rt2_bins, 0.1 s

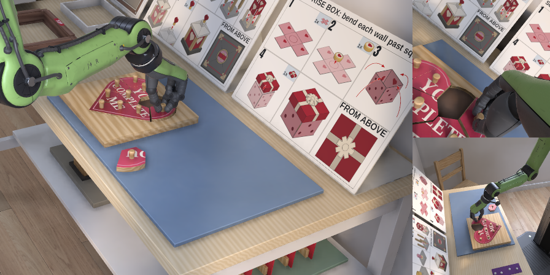R 502 -244 47, 0 1 -100, 97 -26 0, 3, tips 15 37 124, 24 56 125, 6 54 125, -10 41 61. Base. Camera -519 -1012 795, 71 45 -54, 58 -81 9

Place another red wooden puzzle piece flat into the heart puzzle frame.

0 128 128 127 128 128 128 255 128 128 128 128 128 128 128 128 128 128 128 128 128 128 128
